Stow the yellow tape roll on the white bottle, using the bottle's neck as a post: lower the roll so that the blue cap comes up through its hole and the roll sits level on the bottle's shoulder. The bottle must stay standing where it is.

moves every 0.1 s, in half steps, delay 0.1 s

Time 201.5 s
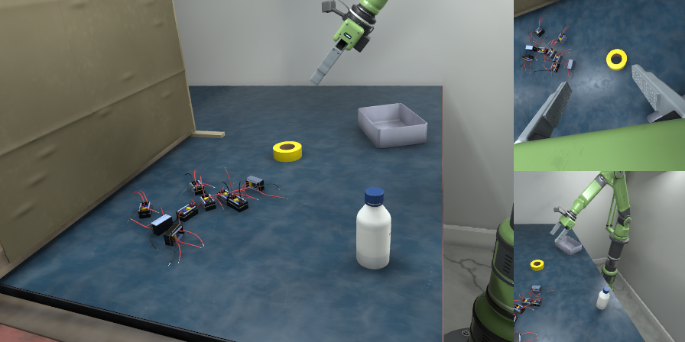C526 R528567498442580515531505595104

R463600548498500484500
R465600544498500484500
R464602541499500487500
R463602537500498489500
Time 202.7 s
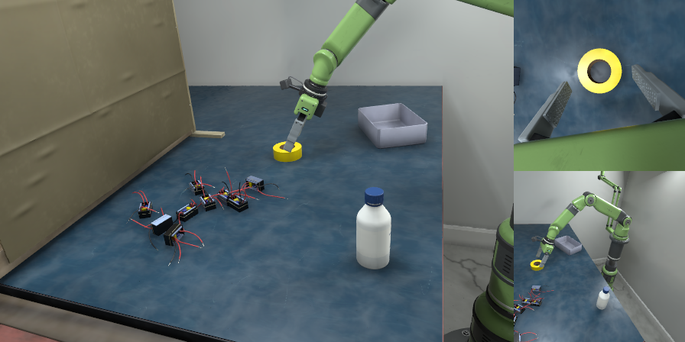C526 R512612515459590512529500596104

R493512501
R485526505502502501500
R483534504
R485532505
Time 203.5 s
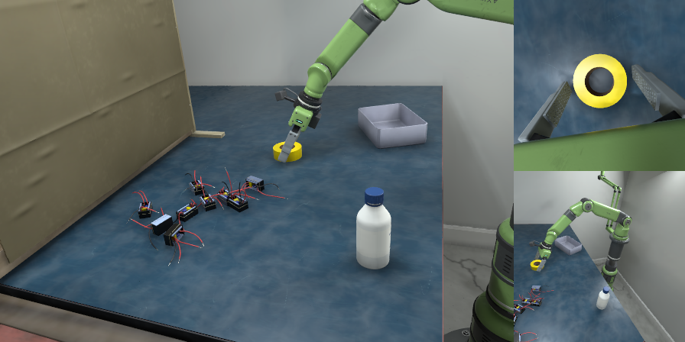C526 R508620517458590513529500596104

R500500500
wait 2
R500500500500500500460
R500500500500500500460
R500500500500500500460
hold
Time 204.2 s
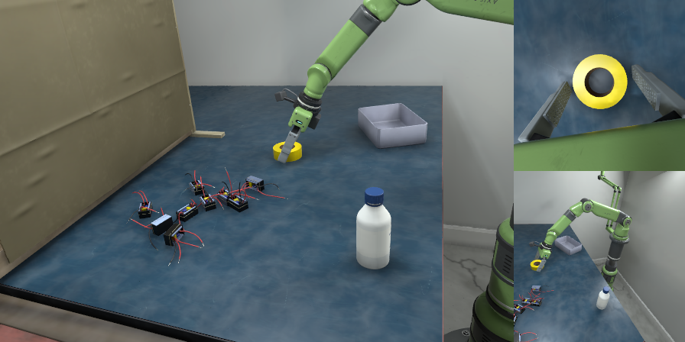C526 R508620517458590513529500596102

R500500500500500500466
hold
hold
hold
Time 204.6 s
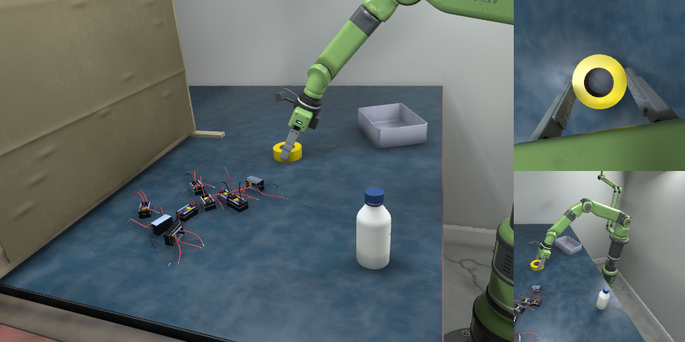C526 R508620517458590513529500596079

R500490500
R501472498
R502452494
R503434488500498500500
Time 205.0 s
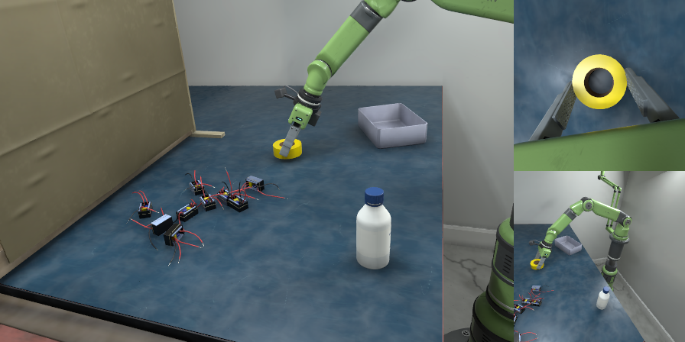C526 R508617516458590513529500596079

R502434484
R502448484500496500500
R503470488
hold
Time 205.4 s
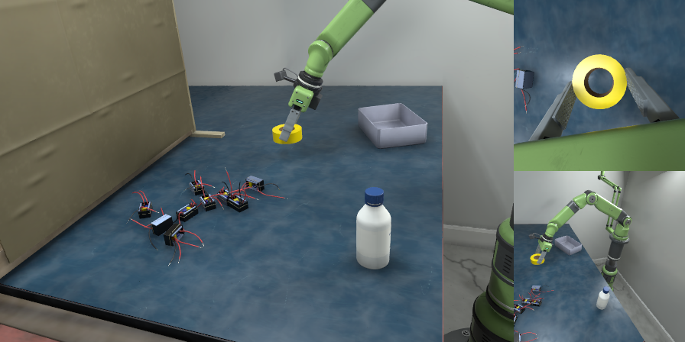C526 R508605514458590513528499596079

hold
R500500500
hold
R502496496
R505484478500496500500
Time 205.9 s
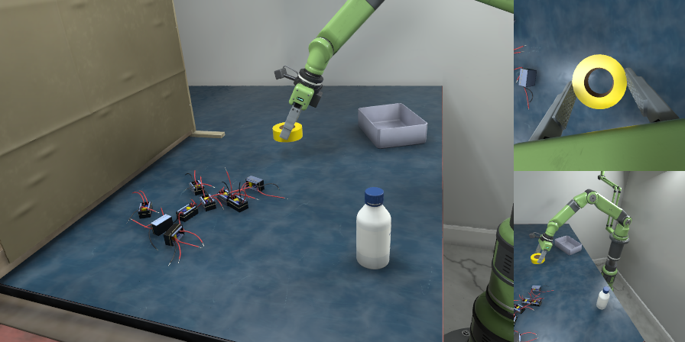C526 R508604513458590512527500596079

R510470454500492500500
R515458426500488500500
R521452407500484500500
R522452399500482500500
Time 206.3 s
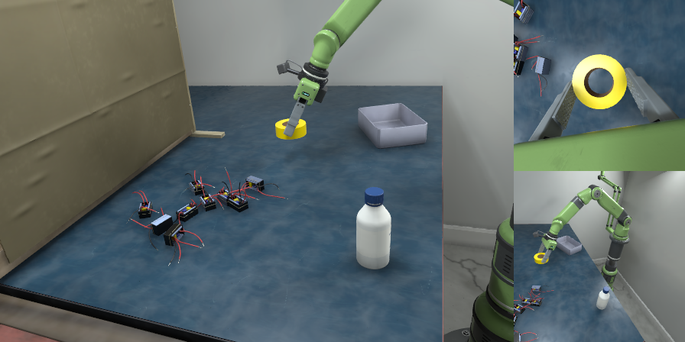C526 R511598502457590510521499598079

R523454397498482499500
R524458393498480499500
R524462393500478500500
R523466391500478500500
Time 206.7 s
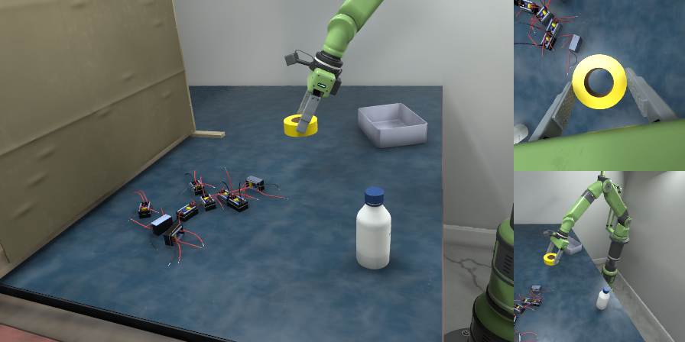C526 R516589481456590504508500600079

R524468389498478499500
R526470390498476499500
R527474388500474500500
R524476389500476500500
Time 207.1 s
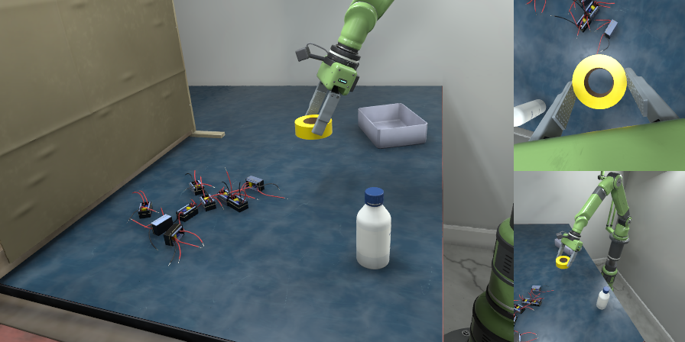C526 R521582458456590497491499600079

R525478387500476500500
R526482385498474499500
R526486385498474499500
R528490386498474499500
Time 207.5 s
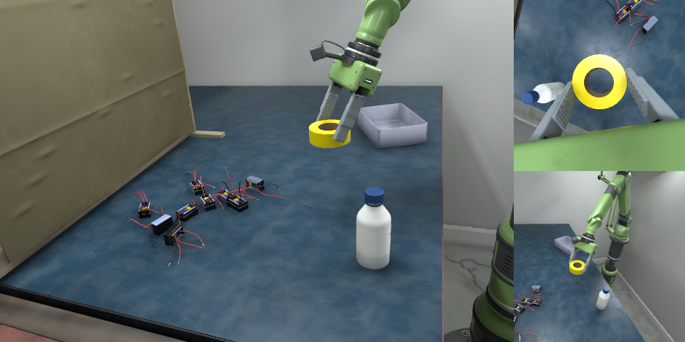C526 R526578435457590489474499597079

R528492386500474500500
R528498384500472500500
R526504390500474500500
R524510400497478501500
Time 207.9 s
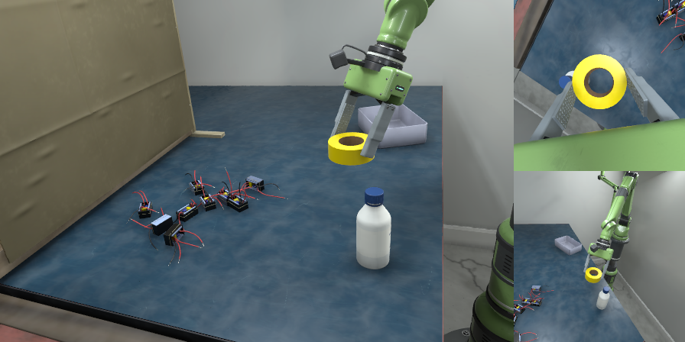C526 R532577412460590482456499590079

R521516411497480501500
R515518433498484499500
R510514454500490500500
R505508476
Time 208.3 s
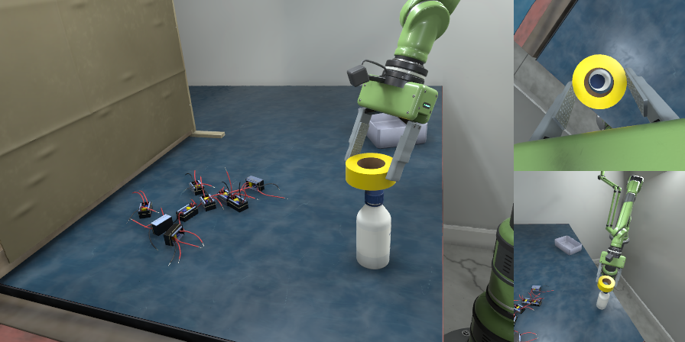C526 R536580396463590476445500584079

R501502492500498500500
hold
hold
hold
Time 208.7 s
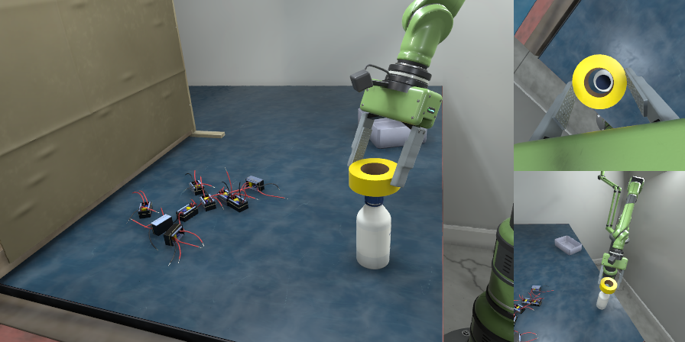C526 R536581394463590476444500583079

R502510505
R503522508
R502534505
R501540503
R501538503
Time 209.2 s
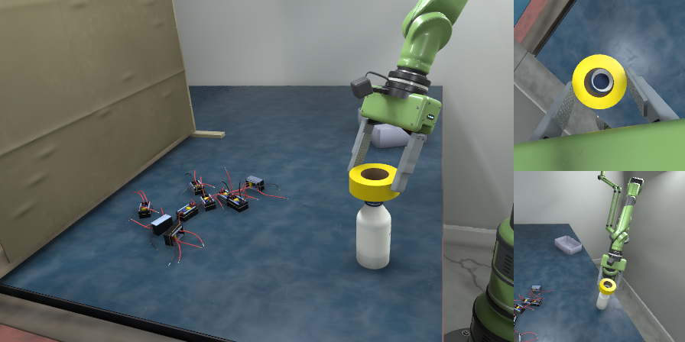C526 R537585394463590476444500583079

R501532503
R500524500
R500520500
R501514498
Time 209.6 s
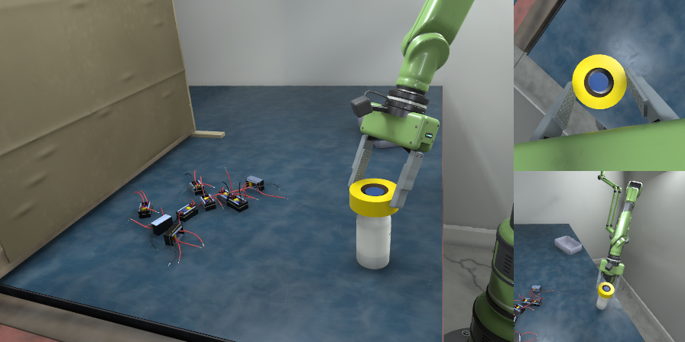C526 R537592395463590476444500583079

R500508500
hold
R500502500
hold
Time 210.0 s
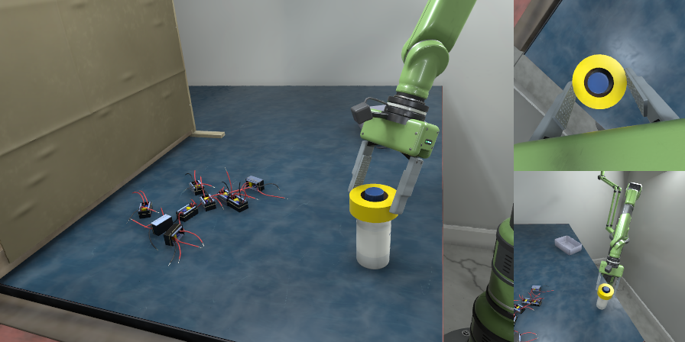C526 R537594395463590476444500583079

hold
R500500500500502500526
hold
hold
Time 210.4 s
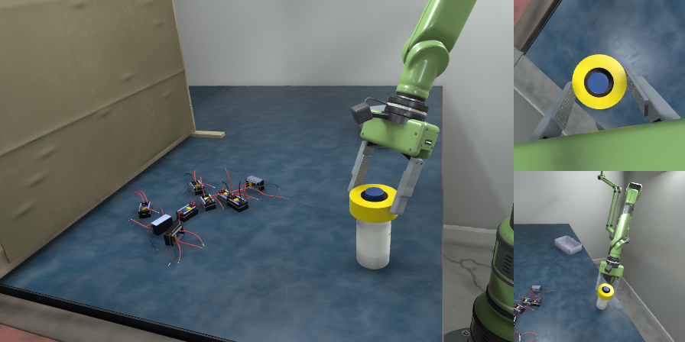C526 R537594395463590476445500583085

hold
hold
hold
R504492502
R510474506
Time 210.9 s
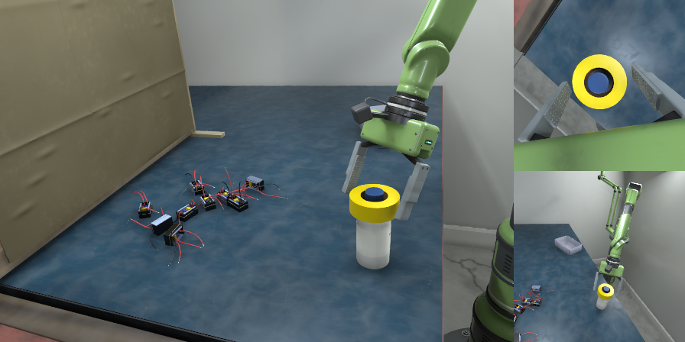C526 R537594395463590476445500583104

R519450512
R525430517
R528420520
R528416520
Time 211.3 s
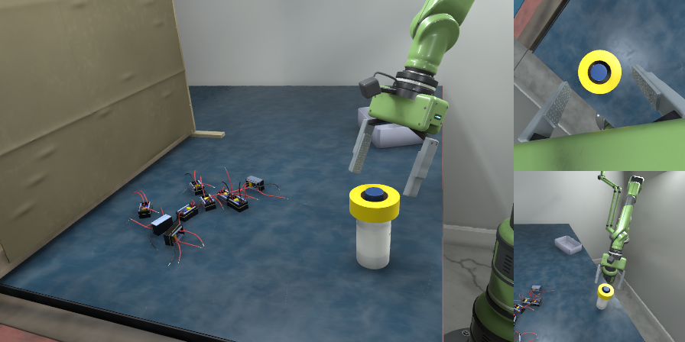C526 R541583397463590476445500583104

R527422518
R523436514
R513458510
R507480505
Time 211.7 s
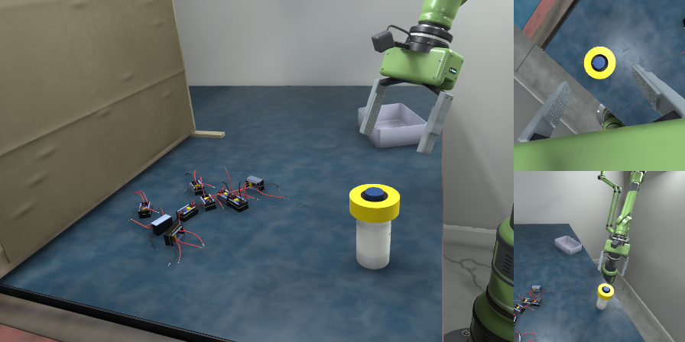C526 R546568401463590476445500583104

hold
hold
hold
hold
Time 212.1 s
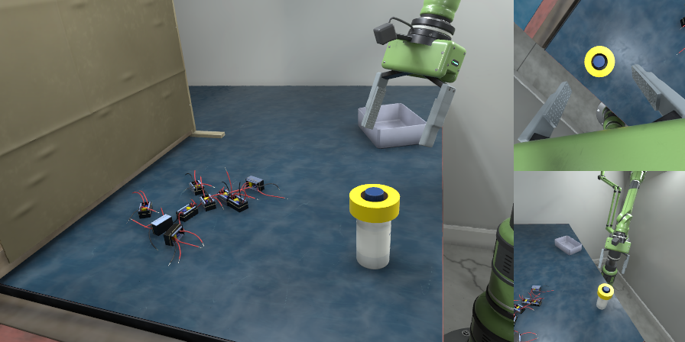C526 R546567401463590476445500583104

hold
hold
hold
hold
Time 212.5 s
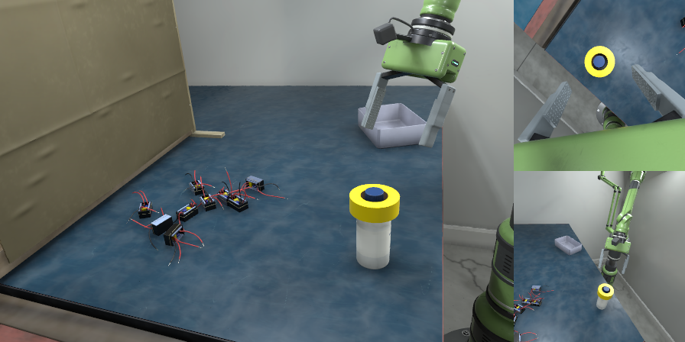C526 R546567401463590476445500583104

done
